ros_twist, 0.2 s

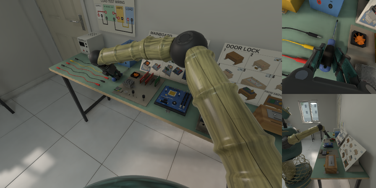R 844 308 835, 54 -18 -82, -33 -94 0, 32. Camera 132 13 1343, 73 12 -68, 16 -99 0

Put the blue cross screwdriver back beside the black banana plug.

twist: {linear: {x: 0.001, y: -0.001, z: -0.019}, angular: {x: 0.00, y: 0.00, z: 0.00}}
gripper: {position: 0.000}
